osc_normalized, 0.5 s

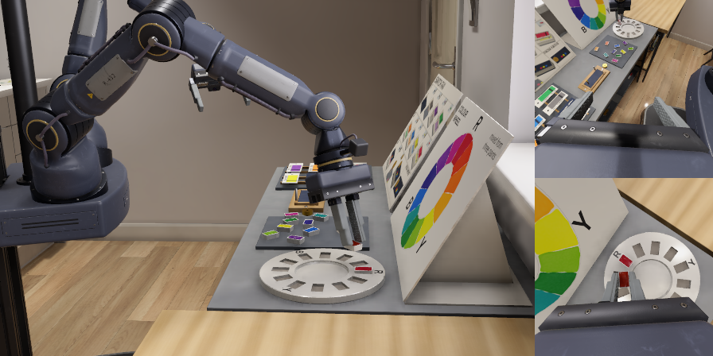R 570 -534 64, 13 -35 -93, -94 -35 0, 18. L 429 49 234, 13 -72 -68, -99 -13 -5, 110. Camera 234 -1562 453, 18 95 -25, 98 -19 -4

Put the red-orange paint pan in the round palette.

[-0.085, -0.370, -0.115, 0.005, 0.003, 0.464, 1.00, 0.000, -0.002, 0.000, 0.000, 0.000, 0.000, -1.00]
